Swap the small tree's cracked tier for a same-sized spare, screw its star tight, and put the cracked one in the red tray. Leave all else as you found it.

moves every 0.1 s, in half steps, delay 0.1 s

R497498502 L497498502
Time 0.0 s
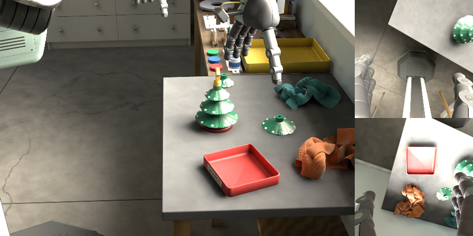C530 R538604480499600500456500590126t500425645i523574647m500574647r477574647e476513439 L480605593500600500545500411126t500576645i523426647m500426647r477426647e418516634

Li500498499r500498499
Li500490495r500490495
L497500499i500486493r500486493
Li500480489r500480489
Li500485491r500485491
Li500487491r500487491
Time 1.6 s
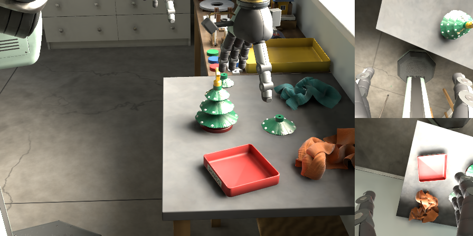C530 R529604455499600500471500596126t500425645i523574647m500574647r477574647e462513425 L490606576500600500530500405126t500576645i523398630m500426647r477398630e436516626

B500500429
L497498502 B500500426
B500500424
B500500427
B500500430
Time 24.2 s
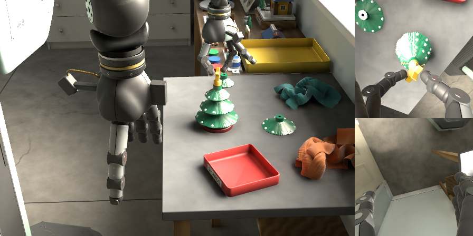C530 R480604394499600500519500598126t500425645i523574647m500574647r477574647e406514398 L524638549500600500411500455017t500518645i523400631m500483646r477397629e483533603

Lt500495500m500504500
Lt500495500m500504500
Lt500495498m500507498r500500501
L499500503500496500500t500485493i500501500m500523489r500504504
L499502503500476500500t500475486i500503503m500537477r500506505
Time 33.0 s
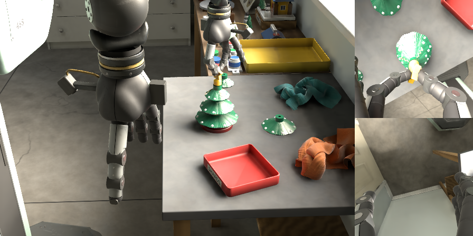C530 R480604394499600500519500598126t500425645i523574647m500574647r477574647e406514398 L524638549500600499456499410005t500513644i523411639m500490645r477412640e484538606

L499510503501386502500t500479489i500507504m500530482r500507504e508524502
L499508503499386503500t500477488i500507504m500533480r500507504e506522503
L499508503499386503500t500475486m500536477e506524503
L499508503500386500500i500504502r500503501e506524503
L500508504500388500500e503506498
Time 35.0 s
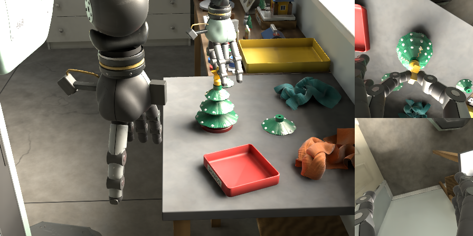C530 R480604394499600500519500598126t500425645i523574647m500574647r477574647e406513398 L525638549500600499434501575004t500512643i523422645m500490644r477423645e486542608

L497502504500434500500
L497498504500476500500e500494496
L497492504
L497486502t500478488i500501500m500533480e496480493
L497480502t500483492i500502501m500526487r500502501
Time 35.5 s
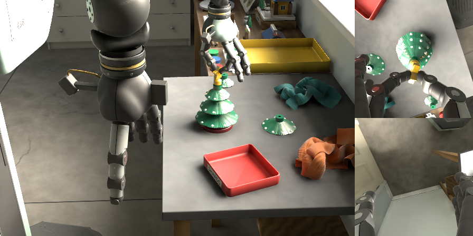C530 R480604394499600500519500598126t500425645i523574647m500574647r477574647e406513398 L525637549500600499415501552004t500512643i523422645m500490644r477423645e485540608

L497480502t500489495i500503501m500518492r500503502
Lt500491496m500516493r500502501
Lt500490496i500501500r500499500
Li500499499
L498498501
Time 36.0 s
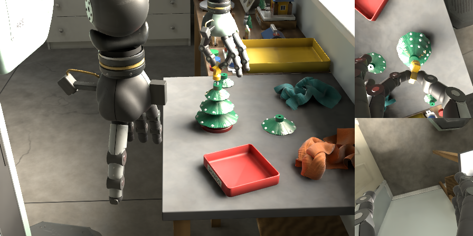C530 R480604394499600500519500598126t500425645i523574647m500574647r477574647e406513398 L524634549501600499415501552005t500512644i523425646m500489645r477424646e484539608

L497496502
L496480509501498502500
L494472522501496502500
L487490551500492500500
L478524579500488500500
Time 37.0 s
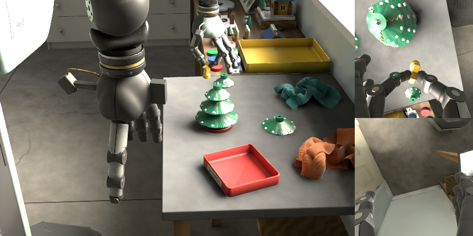C530 R480604394499600500519500598126t500425645i523574647m500574647r477574647e406514398 L517654578499600500407500537005t500512644i523424645m500490645r477423646e476550630

L493606520500486500500t500484493m500523488e510570506
L498576508t500482491m500527485e511552496
L498542501t500480489m500531482e509526492
L497518499t500477487m500534478
Lt500482491i500501501m500527485r500501500
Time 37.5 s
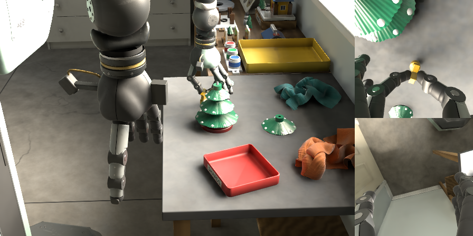C530 R480604394499600500519500598126t500425645i523574647m500574647r477574647e406513398 L516671580499600500405499531004t500511643i523422645m500490645r477422646e478561630

Lt500488495i500503501m500519491
Lt500486493i500502501m500523488
Lt500488495i500500499m500519491
L498498501t500496498i500498499m500507497
L497496502t500500499m500500501
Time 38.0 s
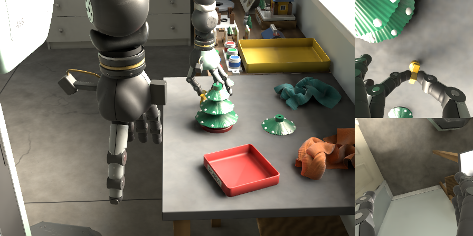C530 R480604394499600500519500598126t500425645i523574647m500574647r477574647e406513398 L516671581500600500405500531005t500512644i523424645m500489645r477423646e477561630

Lt500500499i500499500m500499500
Lt500500499
Lt500501500m500500499
L498498501501498497500t500503500m500498499
Lt500508501i500492496m500492500r500491496
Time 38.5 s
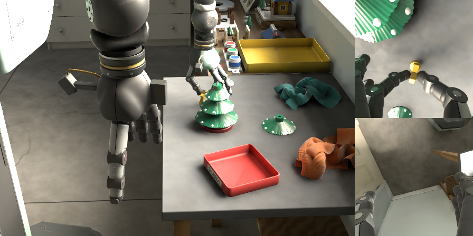C530 R480604394499600500519500598126t500425645i523574647m500574647r477574647e406513398 L516671581500600500405500530010t500515643i523423645m500487645r477423646e477561631

L500498500500500500500t500512501i500484491m500488501r500486493
Lt500514501i500481489m500487501r500483490
L497494499t500514501i500485490m500487501r500484489
L496474500i500490492r500490492
L497446499r500493494
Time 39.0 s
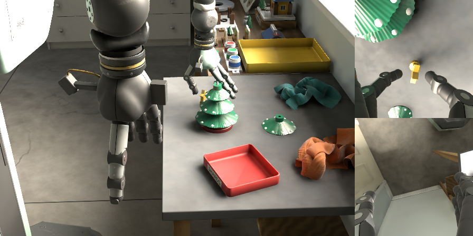C530 R480604394499600500519500598126t500425645i523574647m500574647r477574647e406513398 L516669580500600500405500530043t500531645i523402633m500470646r477402633e477560631

L502420487r500496496
L507404468
L515408441m500499500r500498498e520452459
L520424418e535456435
L524442404e543466417
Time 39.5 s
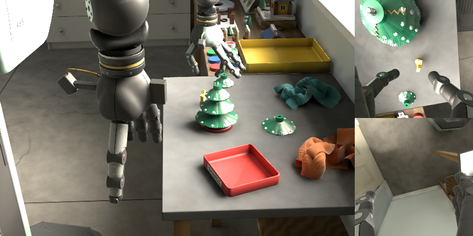C530 R480604394499600500519500598126t500425645i523574647m500574647r477574647e406514398 L520645566500600500405500530048t500533645i523402634m500468647r477398629e479549625

L525458401e543476412
L521470415e534484421
L513480438e522484437
L507490468e510486465
hold
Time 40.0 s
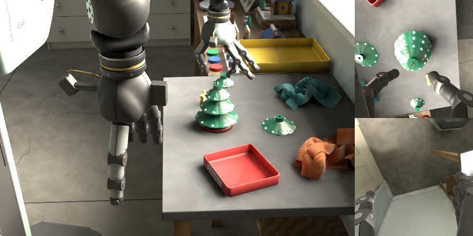C530 R480604394499600500519500598126t500425645i523574647m500574647r477574647e406513398 L525640549500600501405500530048t500533645i523402634m500468647r477398629e486544607

hold
L497500504
hold
hold
L498514501t500496500i500495495m500503500
L497528502t500493500m500507500
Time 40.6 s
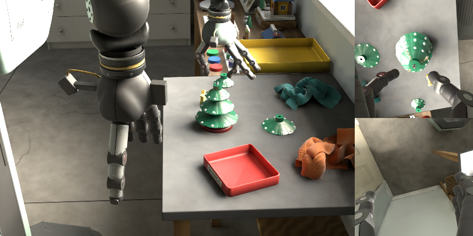C530 R480604394499600500519500598126t500425645i523574647m500574647r477574647e406513398 L525640549500600500405500530048t500533645i523402634m500468647r477398629e486544607

L497534502t500490500m500510500
L498532501t500489500m500511500
L498526501t500489500m500511500
L498514501t500492498i500496497m500511497r500501502
L498506501t500499500i500495496m500501500r500499500
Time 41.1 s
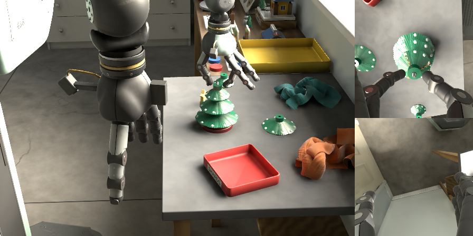C530 R480604394499600500519500598126t500425645i523574647m500574647r477574647e406513398 L524649549500600500405500530019t500520645i523401633m500483646r477398629e488548607

Lt500495499m500508498r500501501
Lt500484494i500501501m500523490r500504504
Lt500474488i500505504m500537479r500506505
Lt500472486i500508506m500539476r500507505
L498496501t500474487i500507505m500537478r500507505
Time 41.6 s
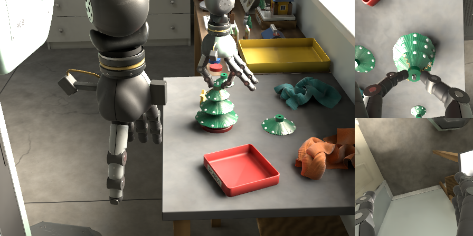C530 R480604394499600500519500598126t500425645i523574647m500574647r477574647e406514398 L524649549500600500405500530016t500518644i523402633m500485646r477403634e488549607

L498482501t500476488i500507505m500535480r500507505
L498462501t500477489i500507504m500534481r500507504
L497436502500502500500i500507504m500533482r500507504
L497420499500504500500t500478490i500507504r500507504e486446492
L501428477500512500500i500507504r500507504e490438466
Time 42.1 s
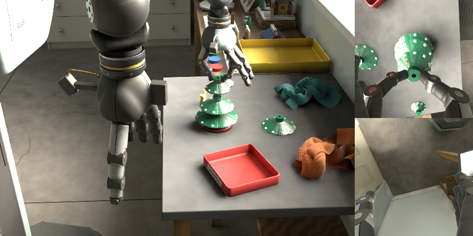C530 R480604394499600500519500598126t500425645i523574647m500574647r477574647e406513398 L524639549500600500405500531015t500518644i523413640m500484646r477414641e485541607

L507452450500522500500i500507504m500532483r500507503e503456443
L514486419501530502500t500479490i500506503r500505502e518488414
L520510393500534500500e526506391
L519524379500538500500e523516377
L519524379500540500500e515520370
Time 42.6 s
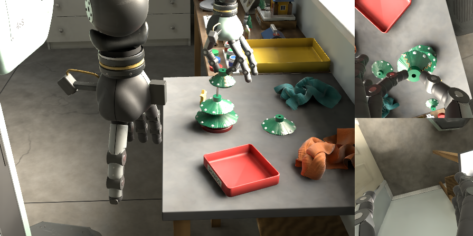C530 R480604394499600500519500598126t500425645i523574647m500574647r477574647e406513398 L528633529500600500415500553016t500518644i523421645m500484646r477421644e489537584

L519526382499540498500e507530370
L519528382499540498500e498540370
L519540386497540499500e490554363
L517552392497538499500e478562366
L514572414499536498500
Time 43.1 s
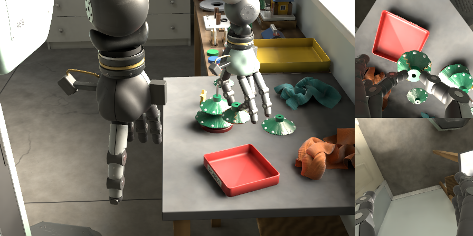C530 R480604394499600500519500598126t500425645i523574647m500574647r477574647e406514398 L534644494499600500444499583016t500518644i523422645m500484646r477421644e487548548

L511586434499536498500
L506580465499528498500
L501558490499518498500
L500532504499508498500
hold
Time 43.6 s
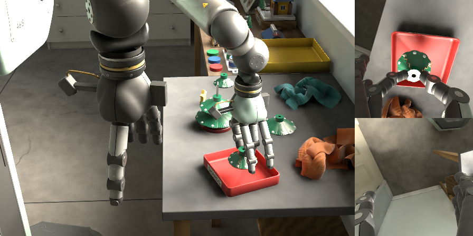C530 R480604394499600500519500598126t500425645i523574647m500574647r477574647e406513398 L536662484499600501464499593016t500518644i523422645m500484646r477421644e482564533

L498498505499500498500
hold
hold
hold
hold
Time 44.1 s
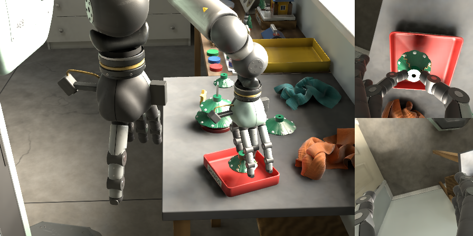C530 R480604394499600500519500598126t500425645i523574647m500574647r477574647e406513398 L536662484500600500464500593016t500518644i523422645m500484646r477421644e482564534

hold
L497496506
hold
hold
hold
L498526505498502501500
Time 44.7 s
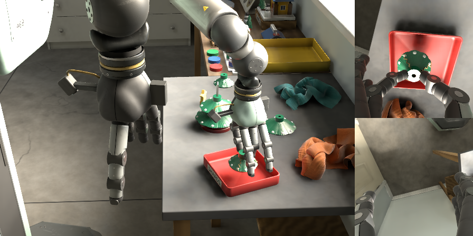C530 R480604394499600500519500598126t500425645i523574647m500574647r477574647e406513398 L536662484500600500464500593016t500518644i523422645m500484646r477421644e483563534

L502552508498506501500
L499554507
L497536504
L497516504
hold
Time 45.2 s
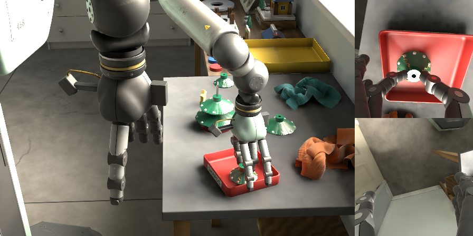C530 R480604394499600500519500598126t500425645i523574647m500574647r477574647e406513398 L537672485500600500466500594015t500518644i523422645m500484646r477421644e482572533

hold
hold
L497500502t500483493m500525488
L497498502t500494498m500509497
Lt500501500m500500501
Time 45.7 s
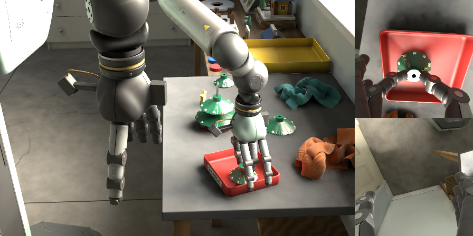C530 R480604394499600500519500598126t500425645i523574647m500574647r477574647e406514398 L537672485500600500466500594019t500519644i523422645m500483646r477421644e481572532

Lm500499500
hold
Lt500501500
Lt500503500m500498500
L496492505t500508500i500492496m500493500r500492496
L496464505t500512500i500486492m500488500r500487493
L498436513t500512500i500486492m500488500r500486492
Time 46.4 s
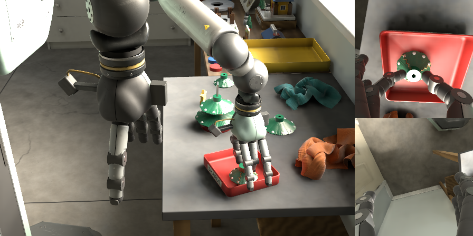C530 R480604394499600500519500598126t500425645i523574647m500574647r477574647e406513398 L537667485500600500466500594037t500528645i523412640m500474646r477412640e482569533

L496430546i500487491r500487491
L496438583i500489491r500489492
L497458614500500500500i500491493r500491493
L496482633
L494494641
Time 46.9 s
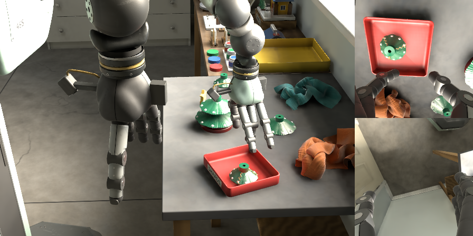C530 R480604394499600500519500598126t500425645i523574647m500574647r477574647e406513398 L537656511500600500466500594048t500534645i523398629m500468646r477398630e492553561

L496498640
L495498638
L494498641
L496500640e486504613
L498500641
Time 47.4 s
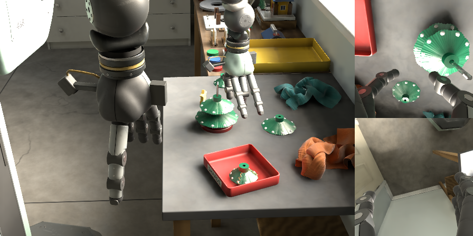C530 R480604394499600500519500598126t500425645i523574647m500574647r477574647e406513398 L536656545500600500466500594049t500534645i523398629m500468646r477398630e491550596

L497500639e472514605
L496498640e466516599
L496498640502500499500e462508588
L497498642
L496498637e454516578
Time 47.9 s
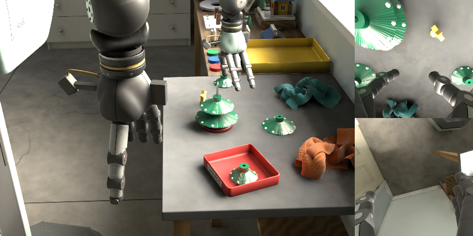C530 R480604394499600500519500598126t500425645i523574647m500574647r477574647e406513398 L535656583500600500466500594049t500534645i523398629m500468646r477398630e481552623

L496500637
L496506635
L496514624
L497532589
L499544547e498534508
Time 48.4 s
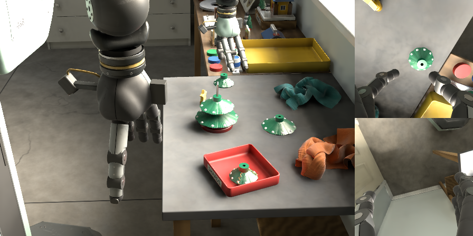C530 R480604394499600500519500598126t500425645i523574647m500574647r477574647e406514398 L535660616500600500466500594049t500534645i523398630m500468646r477398630e471557638

L498532517
hold
hold
L497496499
hold
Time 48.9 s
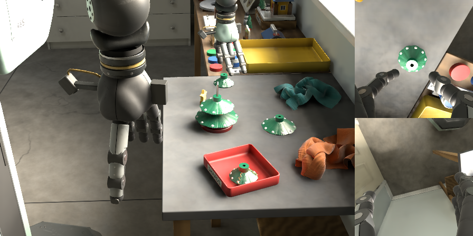C530 R480604394499600500519500598126t500425645i523574647m500574647r477574647e406514398 L534664618500600500466500594049t500534645i523398630m500468646r477398630e471561638

hold
L501498497
L502498495
hold
hold
hold
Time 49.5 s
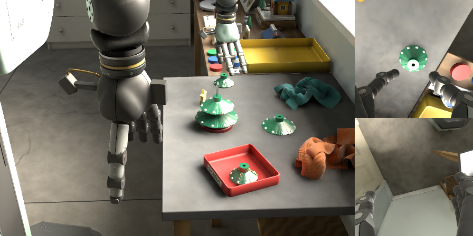C530 R480604394499600500519500598126t500425645i523574647m500574647r477574647e406514398 L535664618500600500466499594049t500534645i523398630m500468646r477398630e471561638

L495512498497500499500t500498500m500502500
L494526497t500494500m500506500
L496534497t500491500m500509500
L498530497t500489500m500511500
L496524497t500489500m500511500
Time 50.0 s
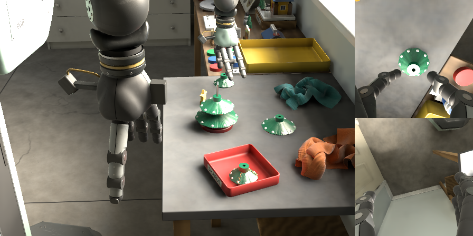C530 R480604394499600500519500598126t500425645i523574647m500574647r477574647e406514398 L534670617500600499466501594036t500528645i523398630m500474646r477398630e472564637

L497512499t500497500m500501500
L498504501t500492498i500501501m500512496r500502502
Lt500499500i500500499m500501500r500499500
Lt500497501m500503501
Lt500491497i500501500m500512496r500501500
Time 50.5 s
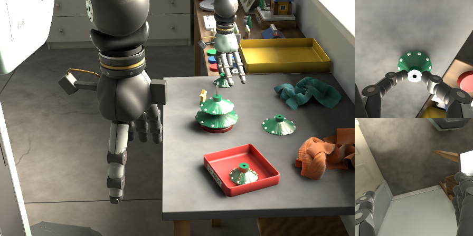C530 R480604394499600500519500598126t500425645i523574647m500574647r477574647e406514398 L534673617500600499466501594021t500521644i523399631m500482646r477398629e472565637

Lt500480491i500502501m500529485r500504503
Lt500473486i500503503m500539475r500506505
Li500504503r500506504
L497496499t500473487i500504503m500539476r500504503
L497480499i500504503r500503502
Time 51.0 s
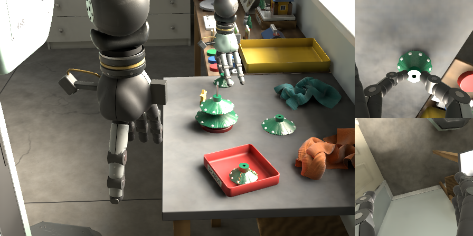C530 R480604394499600500519500598126t500425645i523574647m500574647r477574647e406514398 L534673617500600499466501594015t500518643i523407637m500485645r477410639e472565637

L499456498i500505503
L495424487
L492398470e492454502
L489392444t500474487i500504502r500498499e501450490
L485396417i500505503m500540475e510456481
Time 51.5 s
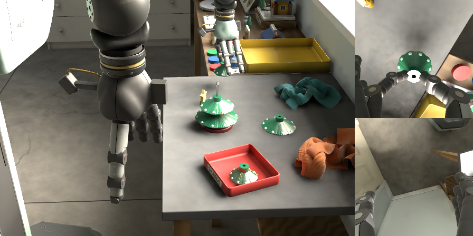C530 R480604394499600500519500598126t500425645i523574647m500574647r477574647e406514398 L533652610501600499466501594015t500518643i523413641m500484645r477413641e469556639

L481416396i500506503e521460468
L480432383e528448452
L480448378e534452442
L479456372i500503501e535452432
L477462373e536456425
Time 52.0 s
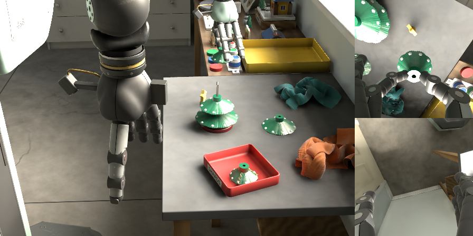C530 R480604394499600500519500598126t500425645i523574647m500574647r477574647e406513398 L529635579500600499466501594015t500518643i523420644m500484645r477411640e476543627

L479464372500500500500i500503501e536464420
L480476383e531466416
L482490398e527474421
L489514435
L494536469
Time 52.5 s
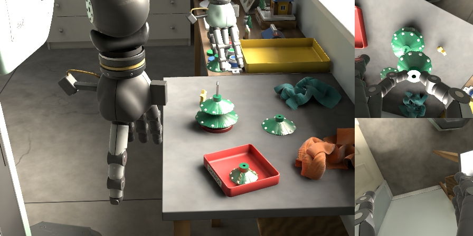C530 R480604394499600500519500598126t500425645i523574647m500574647r477574647e406513398 L525630551501600500466500594015t500518643i523422645m500484645r477411640e483535608

L498530492
hold
hold
hold
hold
